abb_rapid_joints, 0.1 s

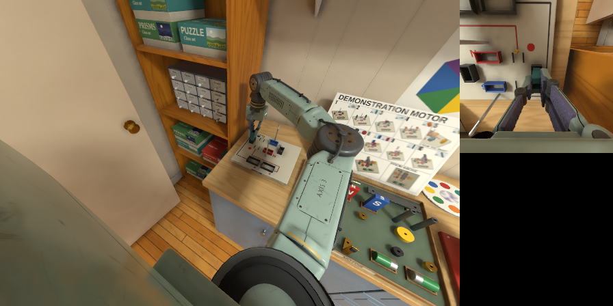R joints 11 98 -89 69 97 -93 58, 803 254 78, 0 0 -100, 0 100 0, 13. Torso joints 610. Base. Camera 225 42 560, 59 36 -72, 52 -85 0
MoveAbsJ [10.9,97.9,-89.3,68.6,97.1,-93.3,58.0], vmax, fine, tool0;
g_MoveTo 13.1;
Set_torso [609.6];
Set_base [0.0,0.0,0.0];

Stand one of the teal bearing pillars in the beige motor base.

MoveAbsJ [10.9,97.5,-89.5,68.8,96.8,-93.0,58.0], vmax, fine, tool0;
g_MoveTo 6.6;
Set_base [0.1,0.0,0.0];
